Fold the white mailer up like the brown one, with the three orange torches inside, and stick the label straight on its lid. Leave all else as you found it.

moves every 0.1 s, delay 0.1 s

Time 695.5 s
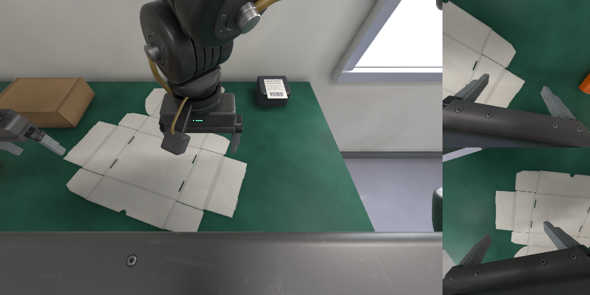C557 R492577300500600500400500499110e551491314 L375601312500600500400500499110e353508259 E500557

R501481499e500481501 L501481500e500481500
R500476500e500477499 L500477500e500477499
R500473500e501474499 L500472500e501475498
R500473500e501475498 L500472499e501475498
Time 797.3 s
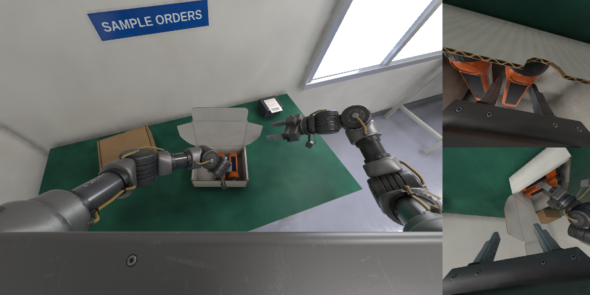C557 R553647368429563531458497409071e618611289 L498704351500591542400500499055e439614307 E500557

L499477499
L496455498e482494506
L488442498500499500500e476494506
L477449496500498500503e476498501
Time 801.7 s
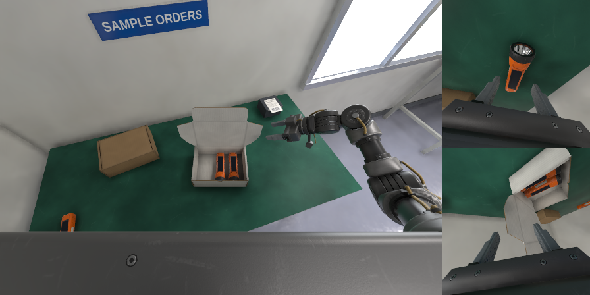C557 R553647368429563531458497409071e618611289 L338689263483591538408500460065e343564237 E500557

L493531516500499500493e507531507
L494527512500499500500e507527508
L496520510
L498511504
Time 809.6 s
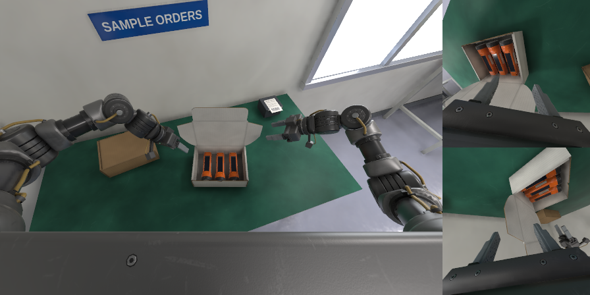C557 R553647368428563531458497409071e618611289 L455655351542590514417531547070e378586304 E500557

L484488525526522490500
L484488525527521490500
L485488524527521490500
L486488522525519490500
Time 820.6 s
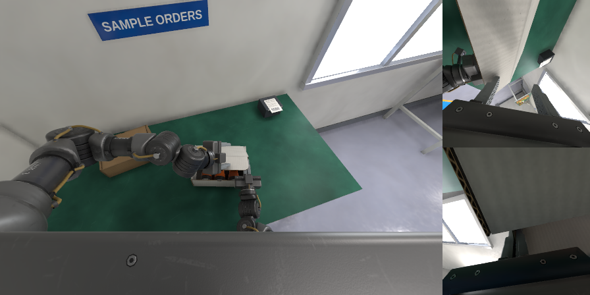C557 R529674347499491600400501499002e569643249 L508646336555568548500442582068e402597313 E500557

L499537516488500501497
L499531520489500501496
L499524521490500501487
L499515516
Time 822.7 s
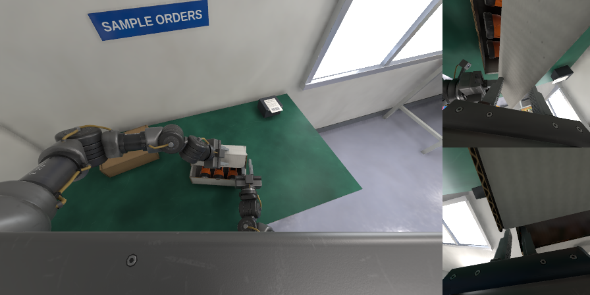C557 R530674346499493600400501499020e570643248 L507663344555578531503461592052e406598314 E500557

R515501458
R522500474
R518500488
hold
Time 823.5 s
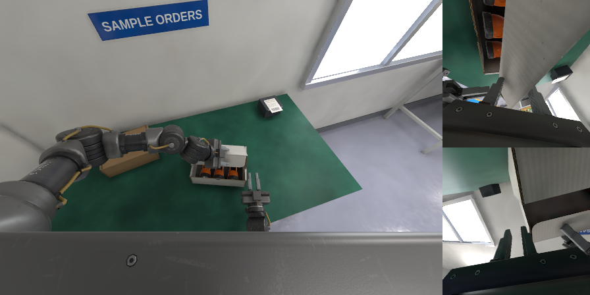C557 R536674330499493600400500499020e579642236 L507664345555577532502461592051e407598314 E500557

hold
hold
R502500500
R512498498 L500501502
R525496497500499499500 L500503502502499500500
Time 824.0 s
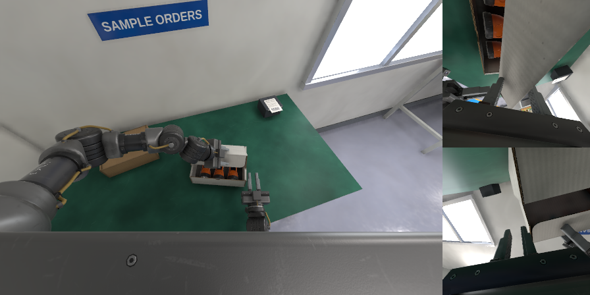C557 R536674330499493600400500499020e580642236 L507663345555577532502461592051e406598314 E500557

R539491501500497493500 L500512496508499500500
R548487508500495487500 L500521488514500499500
R553483512500494482500 L501529484518500499500
R553483513499494482503e566474513 L501530486519500499500
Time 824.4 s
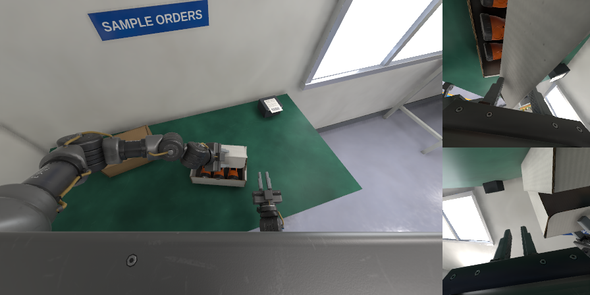C557 R551670331494494600401511495020e600637237 L507668342556572541502450587051e404606307 E500557

R554482513499494481500e564469514 L500529489517500500500
R554483513500494481500e559465514 L500525492513500500507
R554483513500494481500 L500517492501499500500
R553483513500494482500 L500509490489499500523
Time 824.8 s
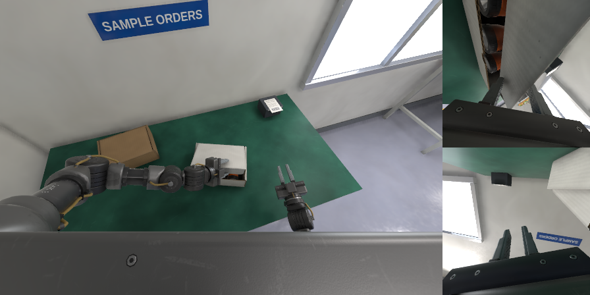C557 R572663336484497599408536487023e624624243 L507678338556563554502434575052e405615299 E500557

R553483513499494482500 L500504489481500500500e500488513
R553483513499494482500 L500505487480500501518
R554483512500494481500 L500512485484500501500
R554483512500493482503 L500519485490500501500
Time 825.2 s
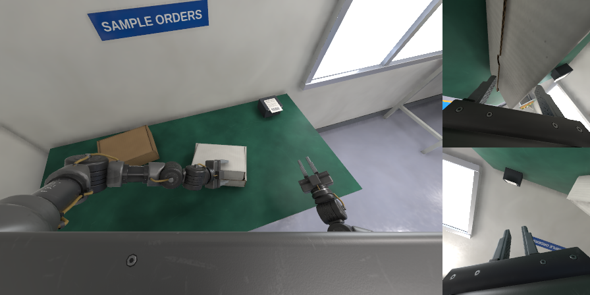C557 R592657341477502597420557479023e640608245 L507680333555574540501452588091e405612302 E500557

R554483511500493482500 L500525487
R553483511499494482500 L500525492
R553483512500494481500 L499522497
R554484512499494481500 L499517499
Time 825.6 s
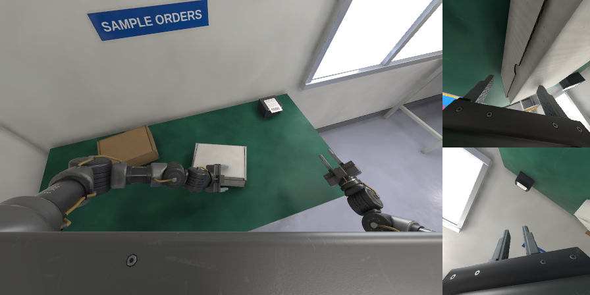C557 R611651345470508595437573474026e649595247 L507688330555576535501457590090e407615300 E500557

R555483513500494481500
R554483512499494482500 L500504500
R553484512499494482500
R552485513499494481500
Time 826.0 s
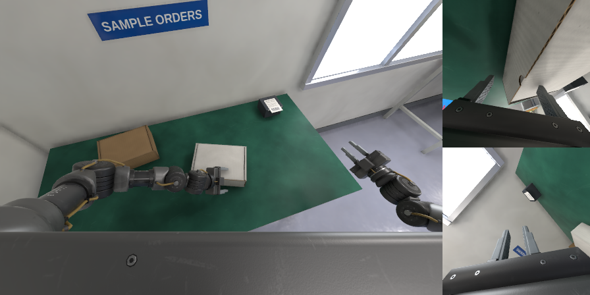C557 R634644351465518592462587469026e655579250 L507692330555576535502457590090e408617298 E500557

R545494519500494480500
R535503526500494479500
R515517531499494481500
R500524532499495484500
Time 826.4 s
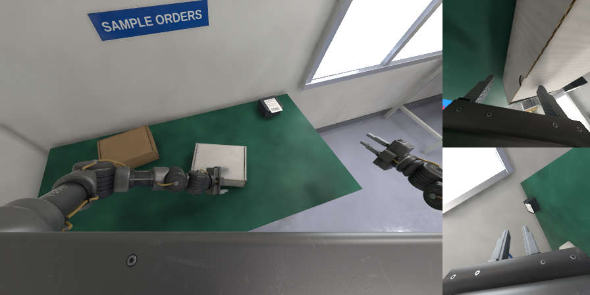C557 R650643359463527589489594467026e655579256 L507692330555576536502457590090e408617298 E500557

R492520521499497491500
R495509509
hold
R500500499
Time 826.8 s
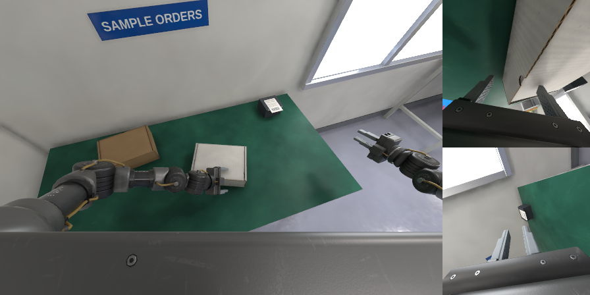C557 R649649366463532587501594466026e652583260 L507692329555576535502457590090e408617298 E500557

hold
L500494500
L500482500
L498468506498498498488e489485511
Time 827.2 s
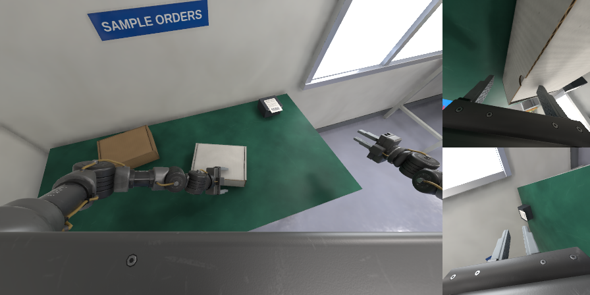C557 R649649366463532587501594466026e652583260 L507692329555576535502457590090e408616298 E500557

L493461515496495495500e485480513
L489460525493491493476
L486461531492489491500
L485461534491488490483
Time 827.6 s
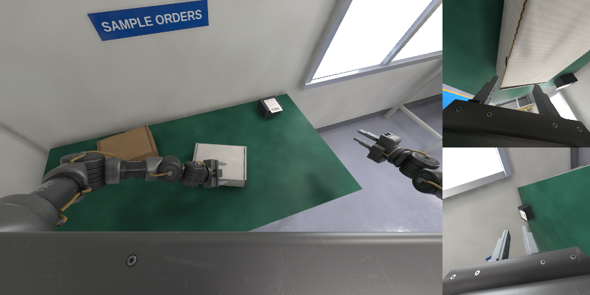C557 R649649366463532587501594466026e652583261 L504679334556575535494461592064e402610303 E500557

L484461535491488490500
L485459535491488489483
L484460535491488489500e484477509
L484462534491488490482
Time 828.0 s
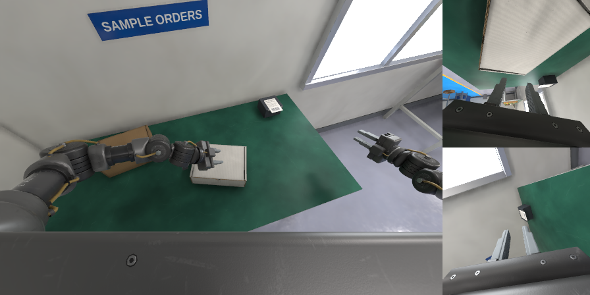C557 R649649366463532587501594466026e652583260 L498663348561571536474475593033e396602305 E500557

L483461536491487490500
L484461535491487490482
L484461535491488490500
L487468528493490492500
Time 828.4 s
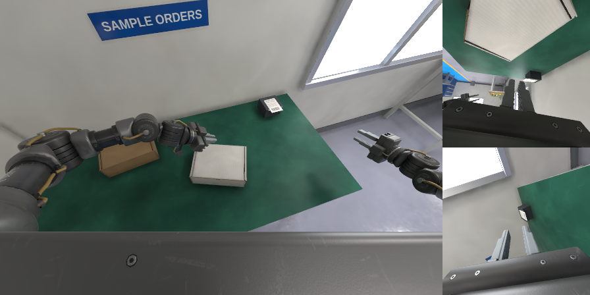C557 R649649366463532587501594466026e652583260 L491646362564566539454493588000e390592309 E500557

L492482516
hold
hold
hold
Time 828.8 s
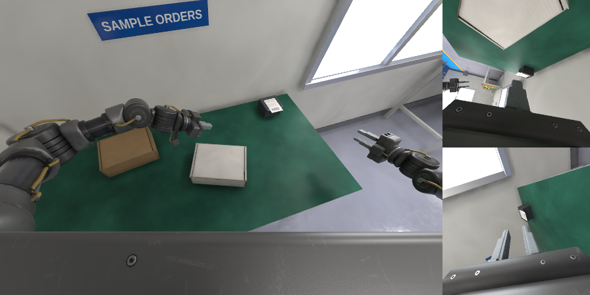C557 R649649366463532587501594466026e652583260 L488640368565565540448500585000e389590310 E500557

hold
hold
L499500499500500499500
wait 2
L500500499
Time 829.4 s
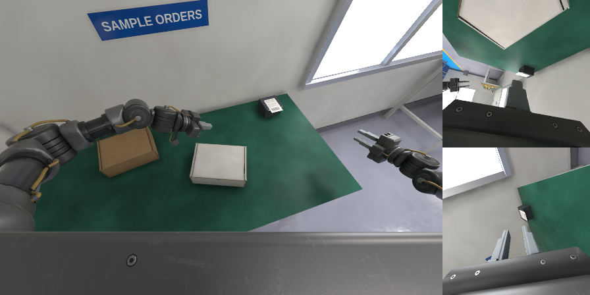C557 R649649366463532587501594466026e652583260 L488640368565564540448500585000e389590309 E500557

hold
hold
B501500501
B507500510
B518500526
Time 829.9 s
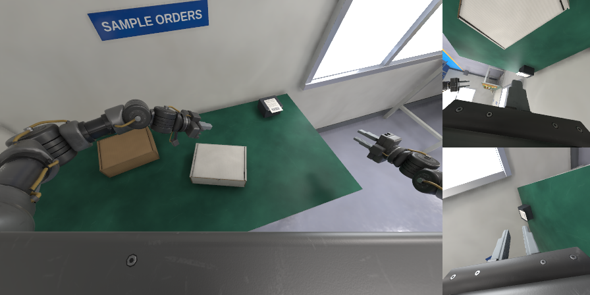C557 R649649366463532587501594466026e652583260 L488640368565564540448500585000e389591309 E500557

R498501503 L498502502 B530501545
R497502507 B539502559
R496502508 L496504506 B544503565
R497500504 B545503564
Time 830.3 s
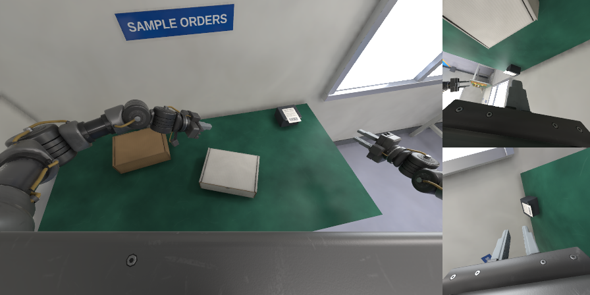C557 R649649367463532587501594466026e652583255 L488640368565564540448500585000e390591310 E500557

L498499499 B541502558
B532501546
L501497496 B520501529
R502499495 B508500514
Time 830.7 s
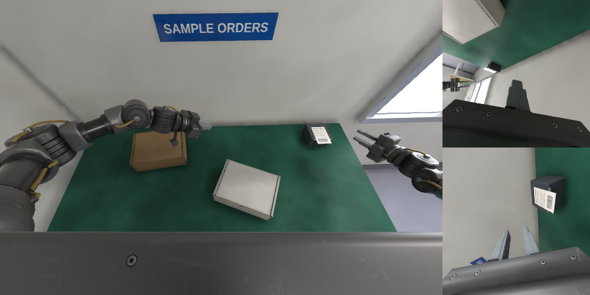C557 R649649366463533587501594465026e653583256 L488641368566564540448500585000e390590308 E500557

R503499495 L503498496
hold
hold
hold
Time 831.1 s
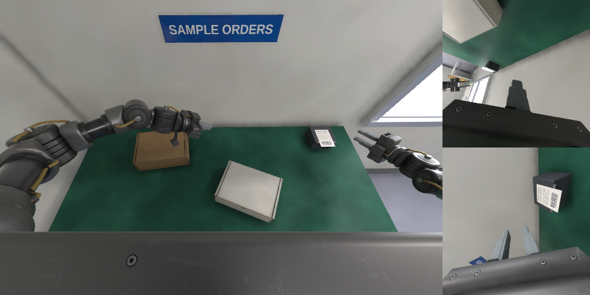C556 R649648366463532587501594466026e652583261 L488640368565564540448500585000e388591310 E500557

hold
hold
hold
hold
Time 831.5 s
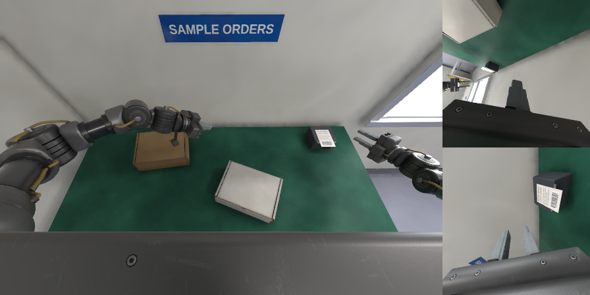C557 R649649366463532587501594466026e652583260 L488640368566564540448500585000e389591309 E500557

R500500499 L500500499
R500505500e500505500 L500505500e500505500
R499512501e500512500 L499512501e500512500
R499520500e500520500 L500520500e500520500
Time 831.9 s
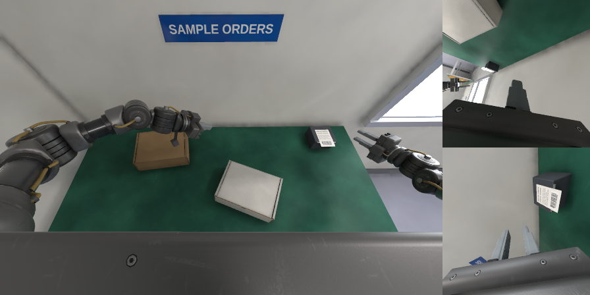C557 R649649366463532587501594466026e652583260 L488640368565564540448500585000e389591309 E500557

R500525500e499525501 L500526500e500524499
R501528500e498527501 L500528500e501526499
R500527500e498527501 L500527500e501526499
R500524500e499524500 L500524500e500524500
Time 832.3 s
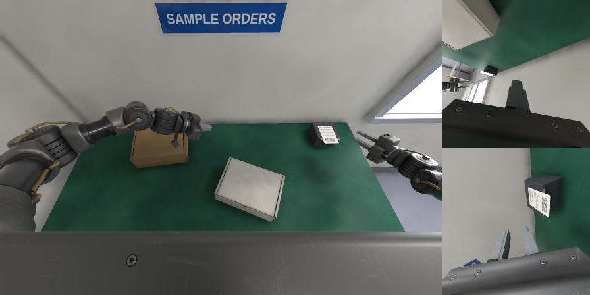C557 R649650366463532587501594466026e652583261 L488642368565564540448500585000e389590309 E500557

R499523500e500523500 L500523500e500523500
R500522500e500522500 L499522500e500522500
R500522500e500522500 L500521500e500522500
R500521500e501521500 L500521500e500521500
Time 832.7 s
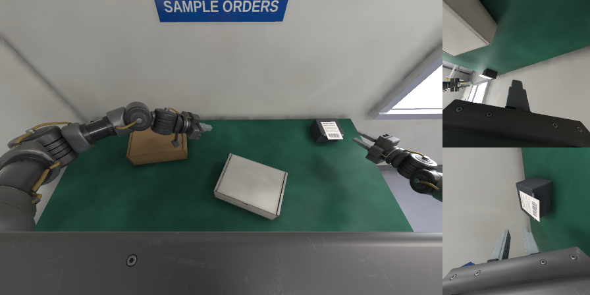C557 R649651366463532587501594466026e651585261 L488642368566564540448500585000e389592308 E500557

R500522500e500522500 L500522500e500522500
R500520500e501521499 L500521500e500521500
R500520500e501521499 L500520500e500521500
R500517500e502518499 L500517500e499520501
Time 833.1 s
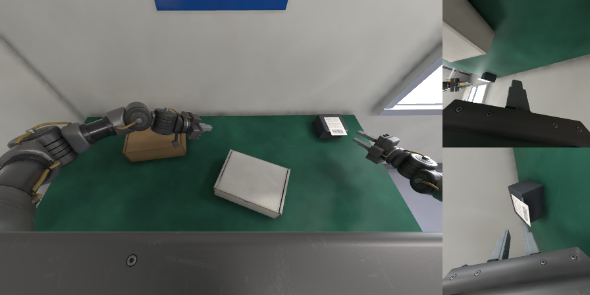C557 R649650366463532587501594466026e652585261 L488642368566564540448500585000e389592308 E500557

R500512500e503513499 L500511500e499515501
hold
hold
hold
